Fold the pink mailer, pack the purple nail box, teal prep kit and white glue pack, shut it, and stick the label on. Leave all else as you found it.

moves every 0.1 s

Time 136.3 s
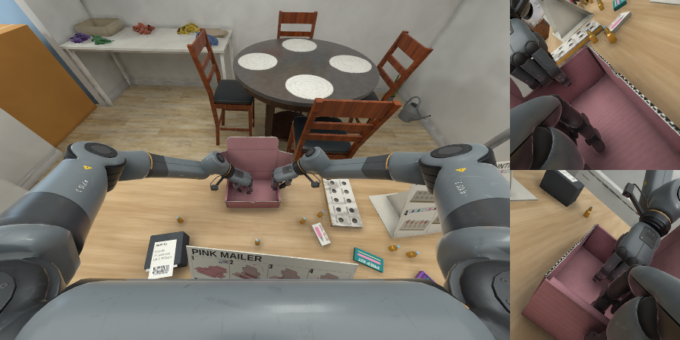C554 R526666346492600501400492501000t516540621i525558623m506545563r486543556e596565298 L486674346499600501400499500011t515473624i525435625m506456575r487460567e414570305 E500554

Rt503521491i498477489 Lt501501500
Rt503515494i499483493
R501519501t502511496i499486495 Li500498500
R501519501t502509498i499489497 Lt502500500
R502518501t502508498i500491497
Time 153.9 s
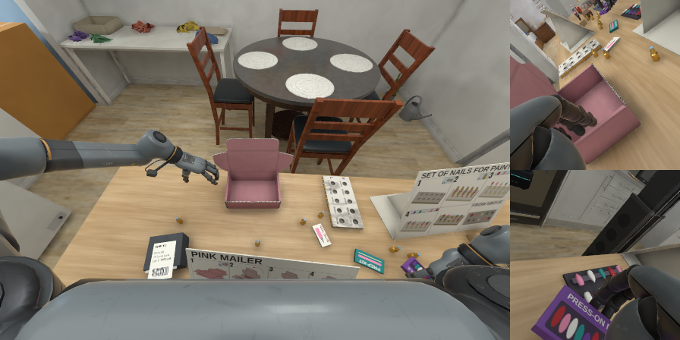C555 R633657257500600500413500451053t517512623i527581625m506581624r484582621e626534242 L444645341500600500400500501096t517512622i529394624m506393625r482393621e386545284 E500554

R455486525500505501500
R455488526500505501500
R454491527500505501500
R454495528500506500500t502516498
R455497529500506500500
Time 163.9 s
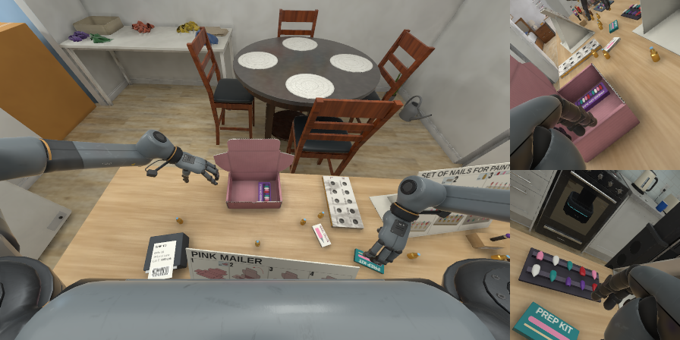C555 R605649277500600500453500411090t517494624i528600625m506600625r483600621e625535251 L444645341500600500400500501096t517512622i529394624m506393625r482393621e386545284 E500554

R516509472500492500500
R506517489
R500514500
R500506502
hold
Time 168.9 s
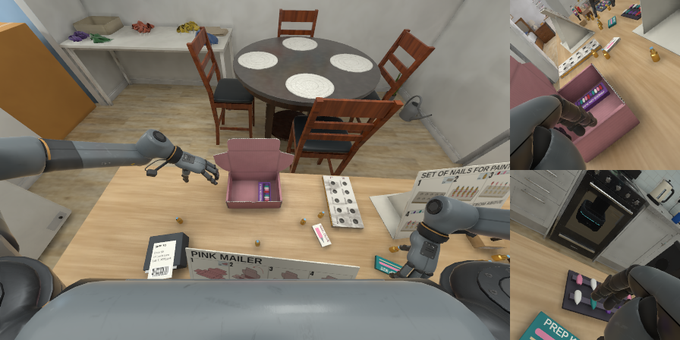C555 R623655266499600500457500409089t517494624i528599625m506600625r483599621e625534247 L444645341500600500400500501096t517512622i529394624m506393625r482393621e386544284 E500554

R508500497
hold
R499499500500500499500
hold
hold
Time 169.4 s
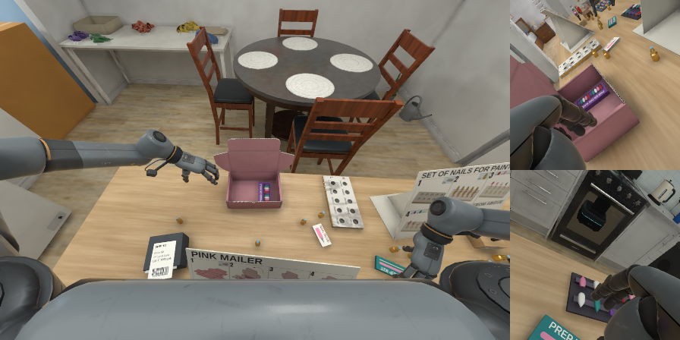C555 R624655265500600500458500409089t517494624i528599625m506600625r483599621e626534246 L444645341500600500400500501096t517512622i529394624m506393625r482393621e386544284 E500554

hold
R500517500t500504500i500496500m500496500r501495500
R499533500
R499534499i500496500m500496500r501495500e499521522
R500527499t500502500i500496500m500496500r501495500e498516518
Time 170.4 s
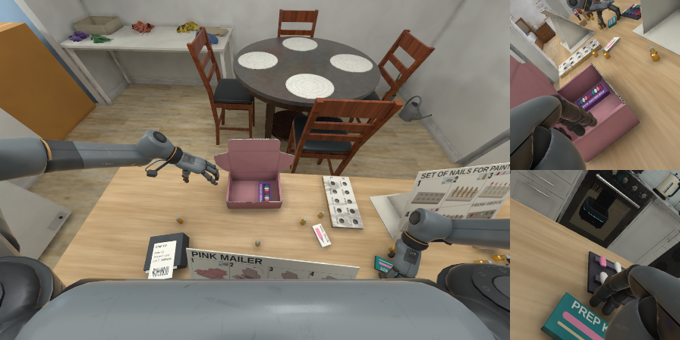C555 R623674265500600500458500409070t517502624i527588625m506589625r484586621e625547256 L444646341500600500400500501096t517512622i529394624m506393625r482393621e386545284 E500554

Rt500502500i500496500m500495500r500495500
Ri500496500m500495500r500495500
Rt500502500i500496500m500495500r500495500
Ri500496500m500495500r500495500
Rt500502500i500496500m500495500r500495500
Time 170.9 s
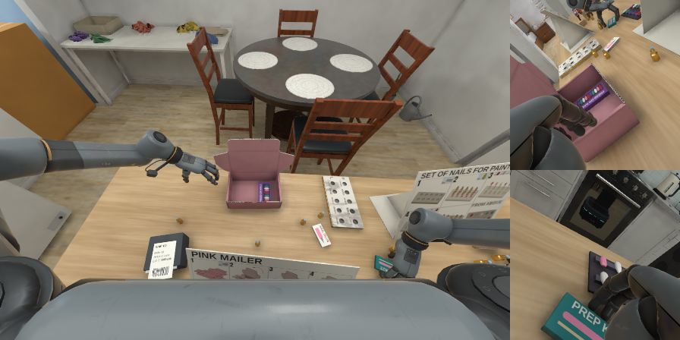C555 R623674265500600500458500409061t517505624i527582625m506582625r485578621e625547256 L444646341500600500400500501096t517512622i529394624m506393625r482393621e386545284 E500554

Ri500495500m500495500r500495500
Rt500502500i500495500m500495500r500495500
Rt500502500i500495500m500495500r500495500
Rt500502500i499495500m500494500r500495500
Rt500503500i499494500m500494500r500495500
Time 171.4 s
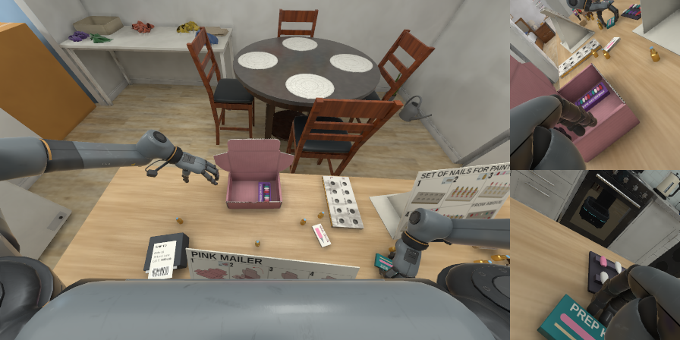C555 R623674265500600500458500409050t517508624i526574625m506574625r485570621e625547256 L444645341500600500400500501096t517512622i529394624m506393625r482393621e386545284 E500554

Rt500503500i499494500m500494500r500495500
Rt500504500i499494500m500494500r500495500
Rt500499500i500499500m500494500r500498500
Rt500502499i500497499m500499499
Rt500510500i500495499m500499499r500499500
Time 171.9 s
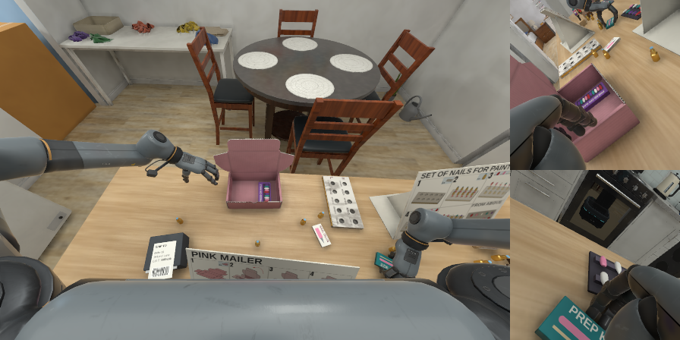C555 R623674265500600500458500409046t517507624i526570625m506568625r486566621e625547256 L444646341500600500400500501096t517512622i529394624m506393625r482393621e386545284 E500554

Rt500514499i499493498m500499499r500498500
R500495500t500505500i500497500m500499500r500499500
R500488500t500498500i500501500r500500499
R500479500t500497500i500502500m500500501r500501500
R500471499t500497500i500503500m500502500r500502500
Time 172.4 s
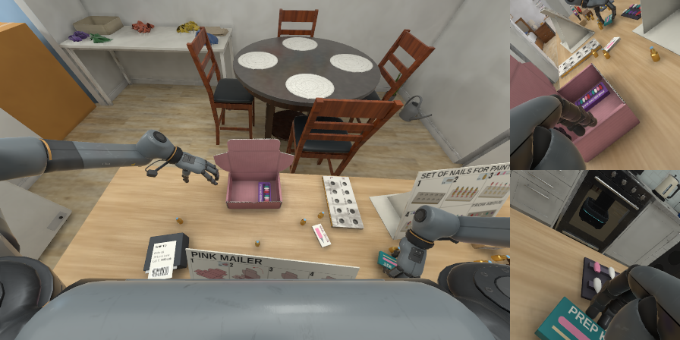C555 R623668265500600500458500409048t517506624i526571625m506569625r486567621e625543254 L444646341500600500400500501096t517512622i529394624m506393625r482393621e386545284 E500554

R500466499t500497500i500503500m500503500r500503500
R500465499t500495500i501507500m500507500r499507500
R500476500t500491500i502516500m500515500r499512500
R500491500t500487499i502520500m500520500r498519501
Rt500487498i502520500m500519500r498525500
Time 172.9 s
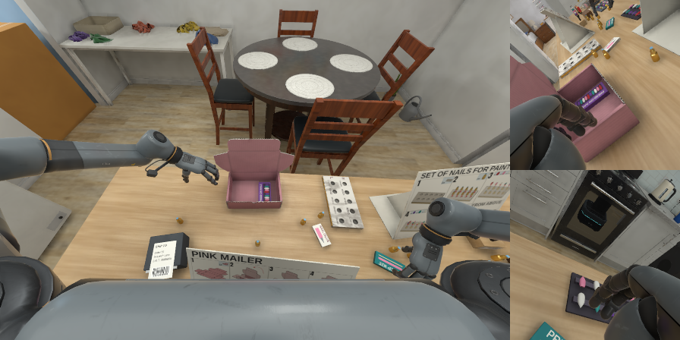C555 R623655265500600500458500409080t517493623i528591625m506588625r484585622e626534246 L444646341500600500400500501096t517512622i529394624m506393625r482393621e386545285 E500554

Rm500516499r498518500
Rm500509499r499510499
R500504501500501500500t500509501i500497499m500497499r500497499
R501519506500505500500t500510502i500496500m500495500r500497499
R502531510500507500500t500509501i500496500m500495500r500496500
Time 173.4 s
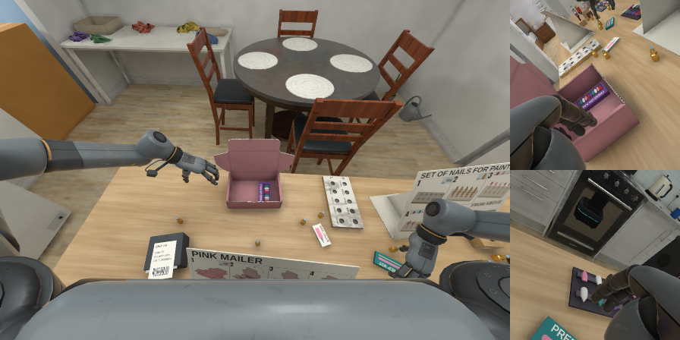C555 R624661267500600500453500412083t517496624i528596625m506594625r483595621e626537249 L444645341500600500400500501096t517512622i529394624m506393625r482393621e386545285 E500554

R502532509500505500500t500506500i500495500m500495500r501495500
R501527504500503500500m500495500r501494500
R500523501t500505500i500496500m500495500r500495500
R500519499t500505500i500496500m500495500r500495500
Rt500505500i500496500m500495500r500495500
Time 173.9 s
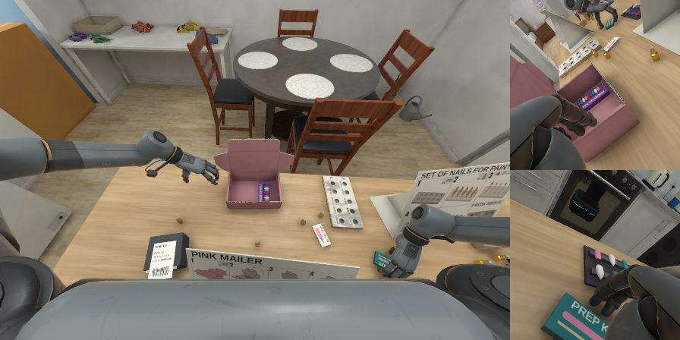C555 R624674268500600500450500413067t517504624i527589625m506587625r484587621e625548257 L444645341500600500400500501096t517512622i529394624m506393625r482393621e386545285 E500554

R500503500t500505500i500496500m500495500r500495500
Rt500505500i500496500m500495500r500495500
R500500500t500505500i500496500m500495500r500495500
Rt500505500i500496500m500495500r500495500
Rt500505500i500496500m500495500r500495500
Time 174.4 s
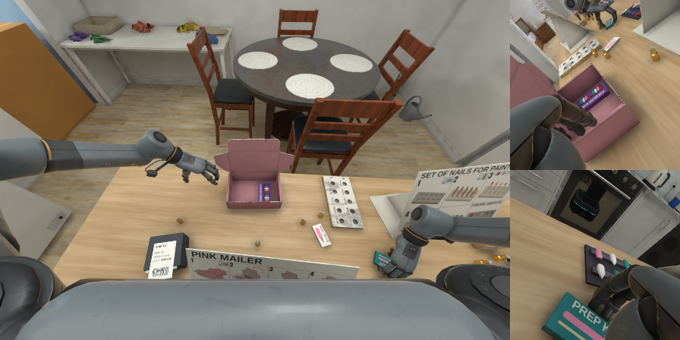C555 R624674268500600500450500413053t517511624i527583625m506580625r485579621e625549257 L444646341500600500400500501096t517512622i529394624m506393625r482393621e386545284 E500554

Rt500504500i500495500m500495500r500495500
Rt500504500i500495500m500495500r500495500
Rt500504500i500495500m500495500r500495500
Rt500499500i500495500m500500499r500495500
Ri499495500m500501500r500501500
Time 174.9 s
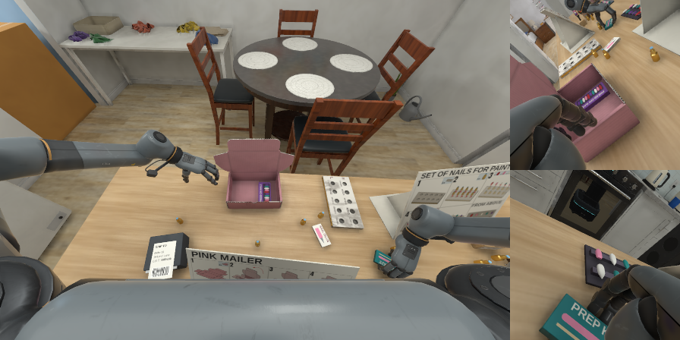C555 R624674268500600500450500413047t517512624i526576625m506575624r485573621e625549257 L444646341500600500400500501096t517512622i529394624m506393625r482393621e386545284 E500554

Ri499494500
Ri499494500
Rt500506500i500497500m500499500r500499500
Rt501513499i500496499m500497499
Rt501519498i499492498m500495499r500498500
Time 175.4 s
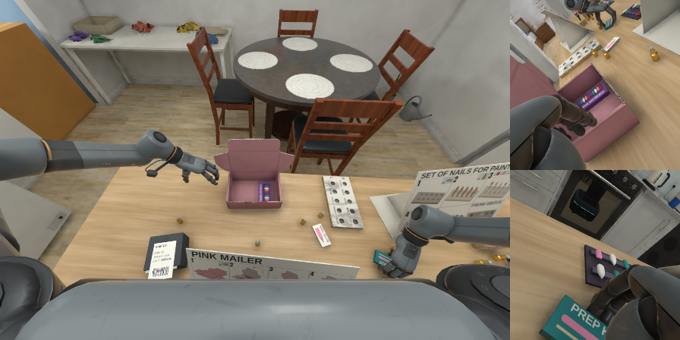C555 R624674269500600500450500413044t517514624i526574625m506575624r485575621e625549257 L444646341500600500400500501096t517512622i529394624m506393625r482393621e386545284 E500554

Rr500498500
Rt501517498i499488498m500494499r500497499
hold
Rt501517497m500495499
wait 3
R500490500
R500480500
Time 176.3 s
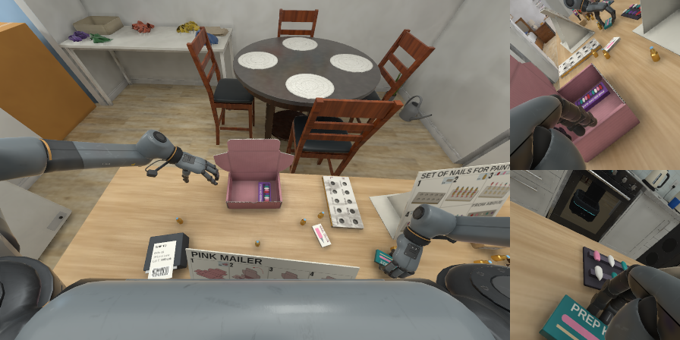C555 R624671268500600500450500413043t517514624i526574625m506574624r485574621e625547256 L444646341500600500400500501096t517512622i529394624m506393625r482393621e386545284 E500554

R500475500
R500473500
R499464500500504500500
R497458504500507500500
R486470517500508500500
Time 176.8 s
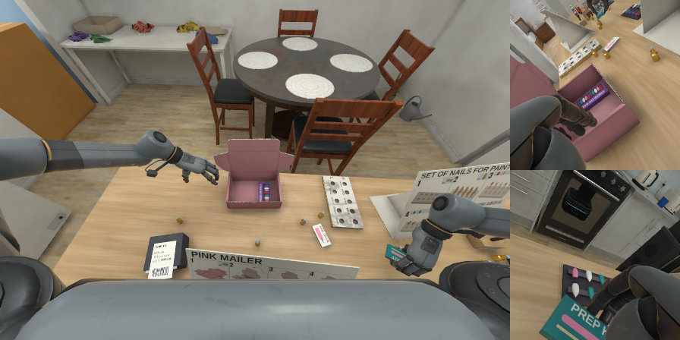C555 R623653270501600501444501417043t517514624i526573625m506574624r485574621e626535247 L444645341500600500400500501096t517512622i529394624m506393625r482393621e386545285 E500554

R474488533499509501500
R468497541499509501500
R468498543500509500500e497507523
R467497542500509500500t502518498r500499500e496507524
R468496541500509500500
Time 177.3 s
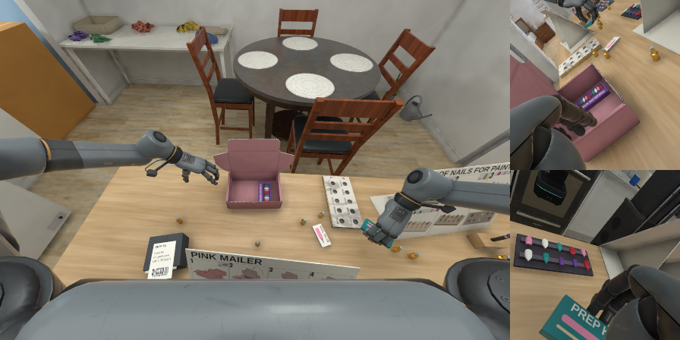C555 R606651292500600500431500427043t517514624i526574625m506574624r485574621e624537255 L444645341500600500400500501096t517512622i529394624m506393625r482393621e386545284 E500554

R467496539500509501500
R468496540500508501500
R468497541500508500500
R468497541501509500500
R468497541501509500500
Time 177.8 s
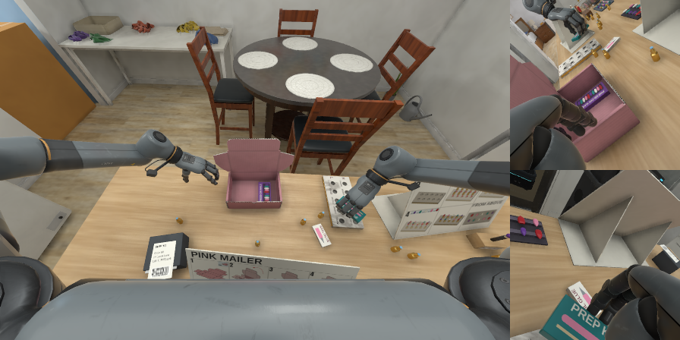C555 R589649314500600500420500440043t517514624i526574625m506574624r485574621e621543268 L444645341500600500400500501096t517512622i529394624m506393625r482393621e386544284 E500554

R467497541501508500500
R467496540500508500500
R466496537500509500500
R460498523501509500500
R452499508501509500500e492501512
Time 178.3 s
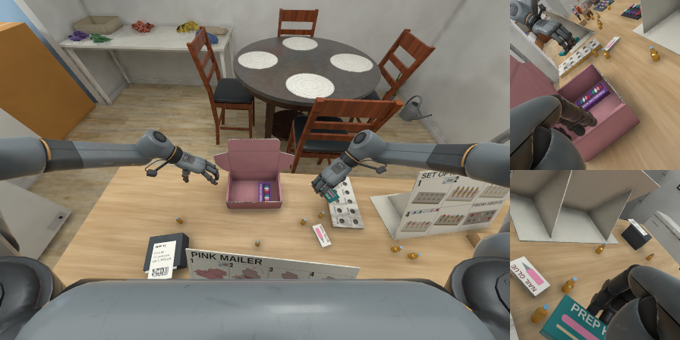C555 R569648331501600499412500453043t517514624i526574625m506574624r485574621e614549281 L444645341500600500400500501096t517512622i529394624m506393625r482393621e386545284 E500554

R449499499501508501500e493499510
R448499498501508501500e492501511
R448500498500509500500e490503513
R447500499500509500500e488503514
R448500500500509501500
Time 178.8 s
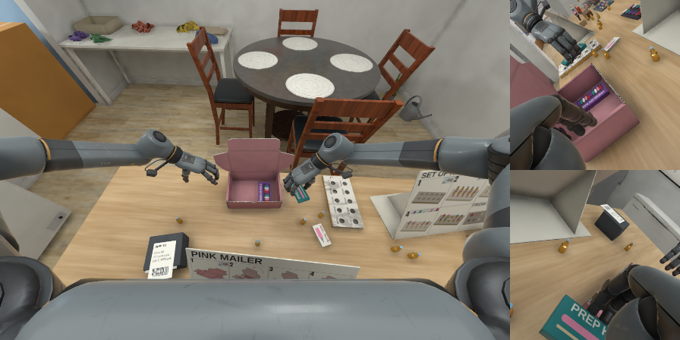C555 R541648331501600500405500468043t517514624i526574625m506574624r485574621e608550288 L444645341500600500400500501096t517512622i529394624m506393625r482393621e386545284 E500554

R448499500500509501500t503518497
R448499499500509500500
R448499498501508500500
R448500499501508501500
R448500499500509501500
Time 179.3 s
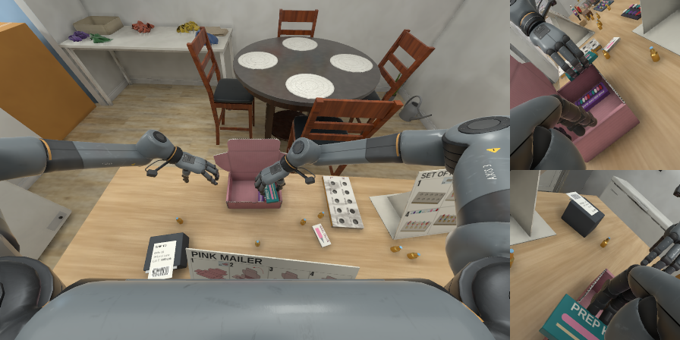C555 R512648331500600500401500484043t518515624i526574625m506574624r485574621e597552298 L444645341500600500400500501096t517512622i529394624m506393625r482393621e386545284 E500554

R450500502500509500500
R453502507501508500500
R461509520501508500500
R472517531500508501500
R485528524500505501500
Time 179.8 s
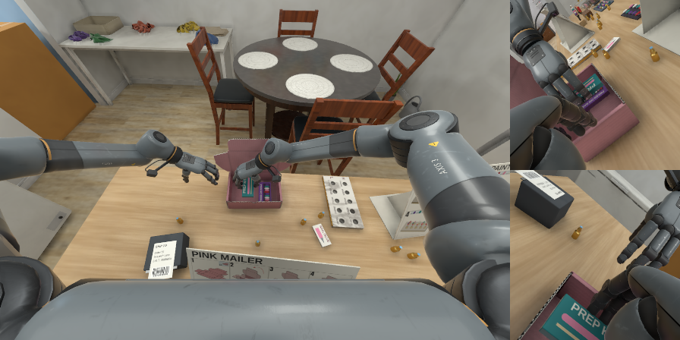C555 R492653341500600499400500499043t518515624i526574625m506574624r485574621e580556307 L444645341500600500400500501096t517512622i529394624m506393625r482393621e387545284 E500554

R497538509
R502540501
R502536500
R501529500
R500521500t501517497
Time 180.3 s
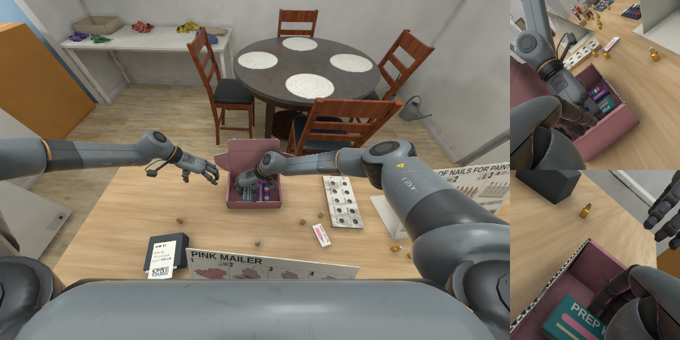C555 R491672342500600500400500500043t518515624i526574625m506574624r485574621e573572305 L444645341500600500400500501096t517512622i529394624m506393625r482393621e386545284 E500554

R500510500
hold
R501500500
hold
hold
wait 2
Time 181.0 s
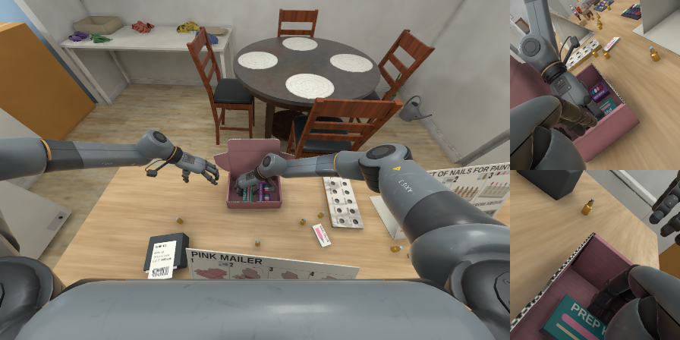C555 R491674342500600500400500500043t518515624i526574625m506574624r485574621e573574304 L444645341500600500400500501096t517512622i529394624m506393625r482393621e386545284 E500554

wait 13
Rt500517497
hold
hold
hold
hold
hold
hold
hold
hold
hold
Rt502515498i499491498m500496499
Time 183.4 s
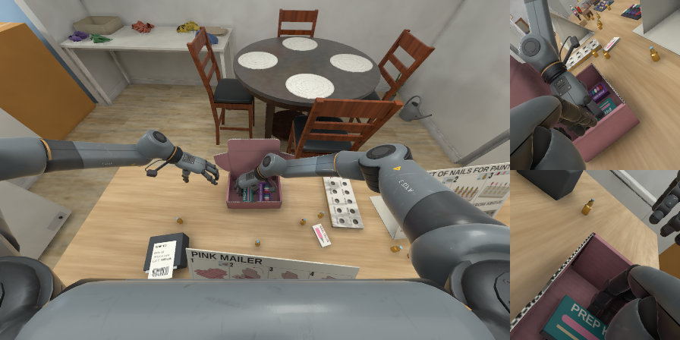C555 R491674342500600500400500500043t516514623i526574625m506574624r485574621e573574304 L444645341500600500400500501096t517512622i529394624m506393625r482393621e386545284 E500554

Rt501506500i500496500m500498500r500499500
Rt500499500i500501500m500501500r500501500
Ri500501500
Rt500499500i500502500m500502500r500502500
Rt500498500i500502500m500503500r500503500
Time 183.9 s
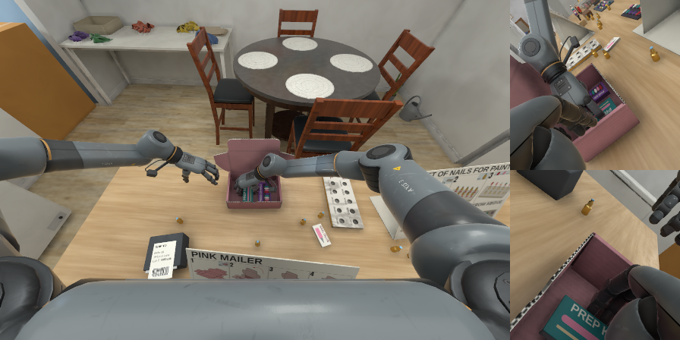C555 R491674342500600500400500500048t516512624i526576625m506576625r485576621e573574304 L444645341500600500400500501096t517512622i529394624m506393625r482393621e386545284 E500554

Rt500496500i500505500m500505500r500505500
Rt500492500i501511500m500510500r499510500
Rt500488500i501515499m500514500r499514500
Rt500487500i501515499m500515500r499515500
Rt500492500
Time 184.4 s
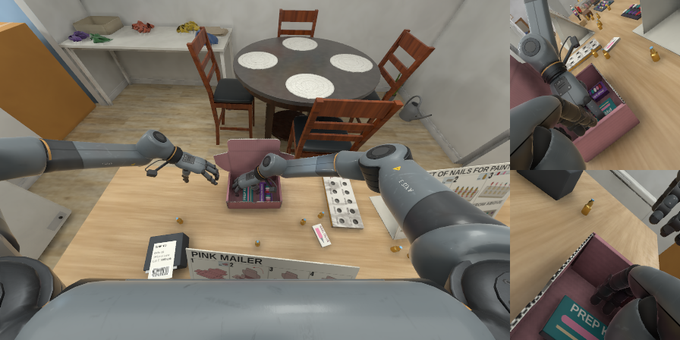C555 R491674342500600500400500500079t516498624i528594625m506594625r483594621e573574304 L444645341500600500400500501096t517512622i529394624m506393625r482393621e386545284 E500554

Rt500497500
Rt501501500i500501500
hold
R500498500
R500482499
R500462499
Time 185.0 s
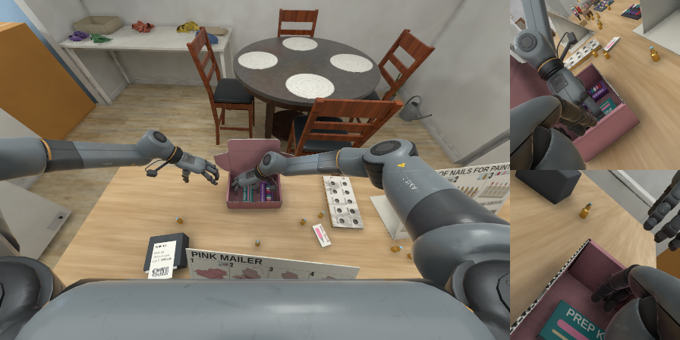C555 R491668342500600500400500500082t517498624i528596625m506596625r483596621e574572305 L444645341500600500400500501096t517512622i529394624m506393625r482393621e386545284 E500554

R500450498
R501449496
R510461484499499500500
R521477469499498500500
R535490472499497500500
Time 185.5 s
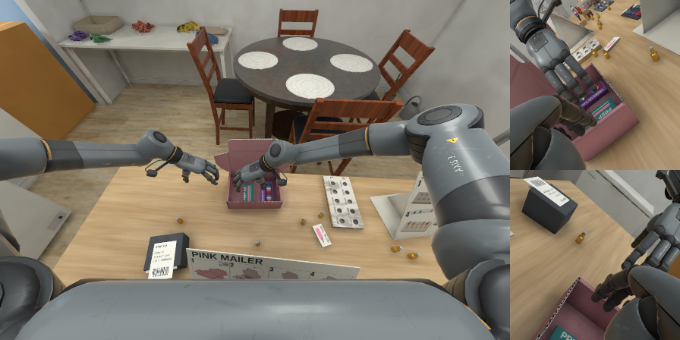C555 R497648333500600500400500498082t517498624i528596625m506596625r483596621e585552306 L444646341500600500400500501096t517512622i529394624m506393625r482393621e387545284 E500554

R547496487500496500500
R553500497500496500500
R553501500499496500500
R553501501499497500500
R552501501499497499500
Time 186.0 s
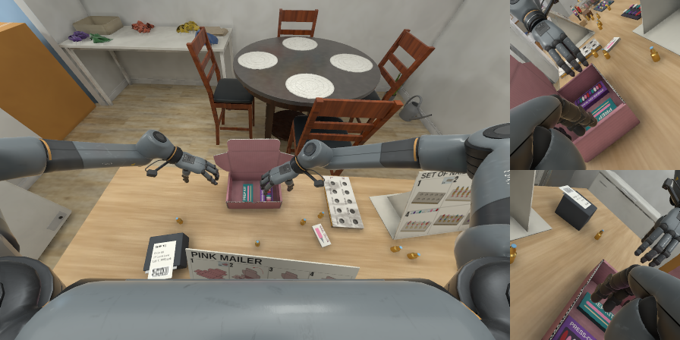C555 R525648331499600500400500492082t517498624i528596625m506596625r483596621e603550293 L444645341500600500400500501096t517512622i529394624m506393625r482393621e386545284 E500554

R553501500499497499500
R552500500500497500500
R553501500500497500500
R553501501500496500500
R553500501500496499500
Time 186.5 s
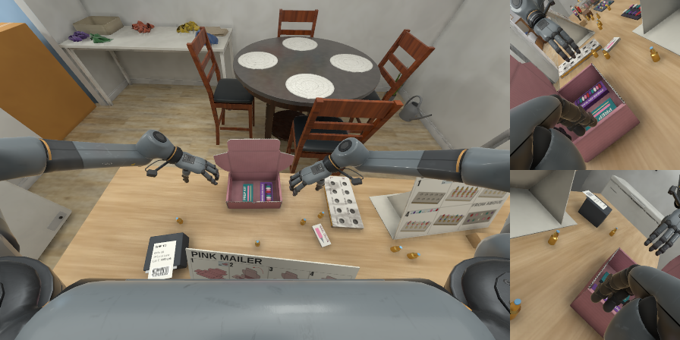C555 R554648331499600500401499485082t517498624i528596625m506596625r483596621e614549281 L444645341500600500400500501096t517512622i529394624m506393625r482393621e386545284 E500554

R552500500500497499500
R548500497500497500500
R543501492499497500500
R524501477499497499500
R503502460500497499500e509486479
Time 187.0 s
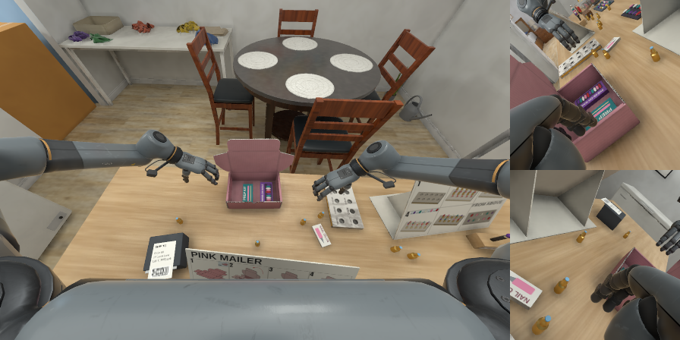C555 R574648324500600500402500479082t517498624i528596625m506596625r483596621e619547271 L444645341500600500400500501096t517512622i529394624m506393625r482393621e386545284 E500554

R492502450500496499500
R489502448500496500500
R490503447500497500500
R491503450500497500500
R494509466
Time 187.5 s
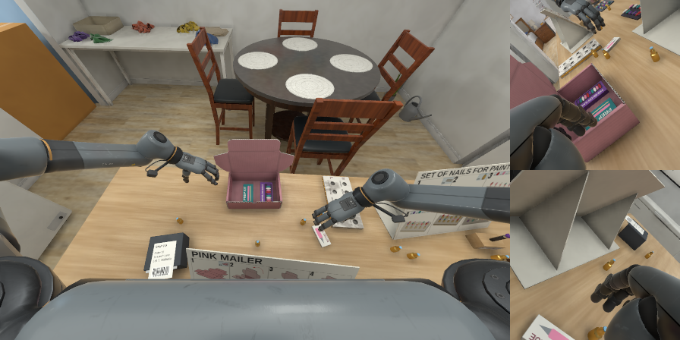C555 R569650297500600501404501473082t517498624i528596625m506596625r483596621e624540258 L444646341500600500400500501096t517512622i529394624m506393625r482393621e386545285 E500554

R497517487
R499514498
R500506501
hold
hold
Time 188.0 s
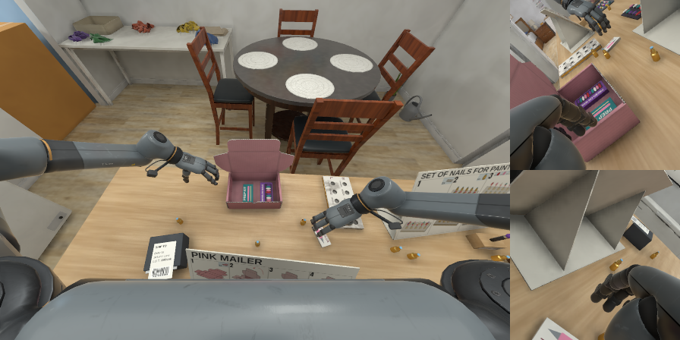C555 R568655295500600500404500473082t517498624i528596625m506596625r483596621e624543258 L444646341500600500400500501096t517512622i529394624m506393625r482393621e386545284 E500554

hold
hold
R498517500500499500500t500501500i500498500m500499500r500498500
R496534498t500505500i499494500m500495500r500495500
R496536497
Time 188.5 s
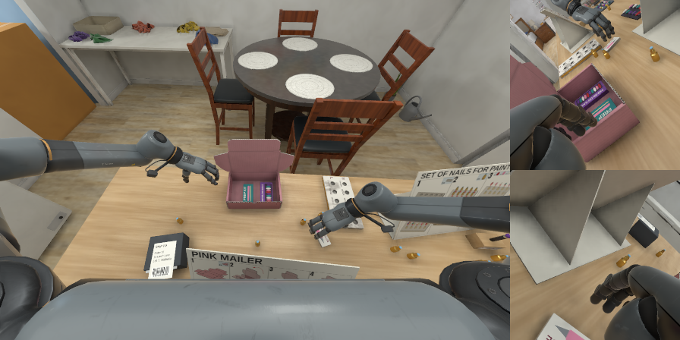C555 R567664295500600500404500472075t517501624i528592625m506593625r483593621e623548262 L444646341500600500400500501096t517512622i529394624m506393625r482393621e386545284 E500554

R498529499500500500500t500504500i499495500m500495500r500495500
R500524499t499504500i499495500m500495500r500495500
R500521499t499504500i499495500m500495500r500495500
R500513500t500504500i499495500m500495500r500495500
Rt500504500i499495500m500495500r500495500
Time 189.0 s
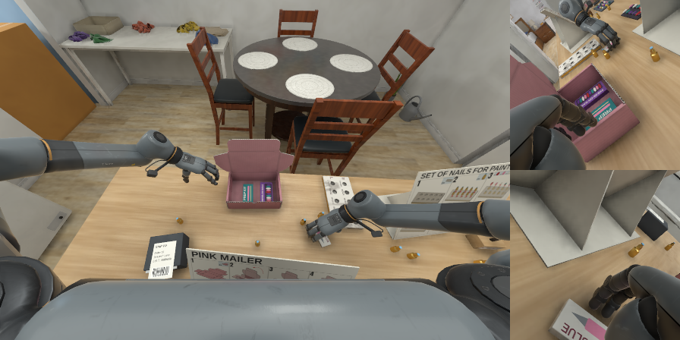C555 R567674295500600500404500472062t517507624i527584625m506586625r484585621e621557266 L444646341500600500400500501096t517512622i529394624m506393625r482393621e386545284 E500554

Rt500504500i500495500m500495500r500495500
Rt500504500i500495500m500495500r500495500
Rt500504500i500495500m500495500r500495500
Rt500504500i500495500m500495500r500495500
Rt500504500i500495500m500495500r500495500
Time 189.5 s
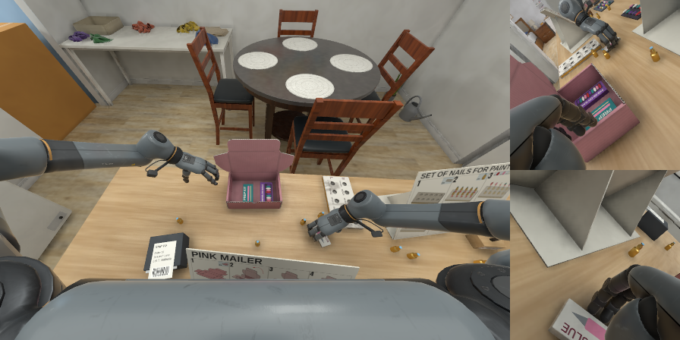C555 R567674295500600500404500472048t517513624i526576625m506578625r485577621e621557266 L444646341500600500400500501096t517512622i529394624m506393625r482393621e386545285 E500554

Rt500504500i500495500m500495500r500495500
Rt500504500i500495500m500495500r500495500
Rt500504500i500495500m500495500r500495500
Rt500505500i500495500m500495500r500495500
Rt500500499i500500499m500495500r500495500
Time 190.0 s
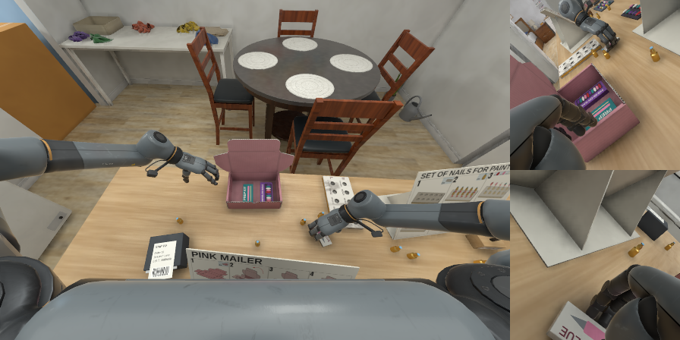C555 R567674295500600500404500472037t517516624i526570625m506570625r485570621e621557265 L444646341500600500400500501096t517512622i529394624m506393625r482393621e386545284 E500554

Rt500501500i500499500m500499500r500495500
Rt500508499i500496499m500499499r500499500
Rt501516498i499493499m500498499r500499500
Rt501519496i499491498m500496498r500498499
Rt501517497
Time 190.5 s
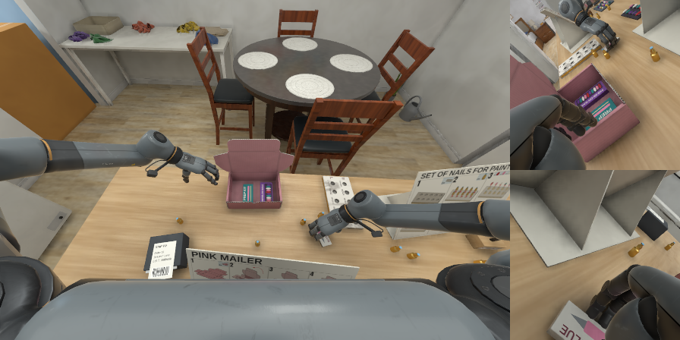C555 R567674295500600500404500472035t517518623i526570624m506570624r485569621e621557265 L444646341500600500400500501096t517512622i529394624m506393625r482393621e386545284 E500554

Rt501517497i499490498m500495499
hold
R500495499
R500486500e502488499
R500478500e503483497
